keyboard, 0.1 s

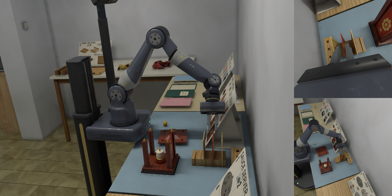R 239 614 1228, -14 78 -61, -97 1 24, 18. Base. Camera 777, -3 34 94, 100 10 0

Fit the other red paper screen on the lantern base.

> a1 f8 s5
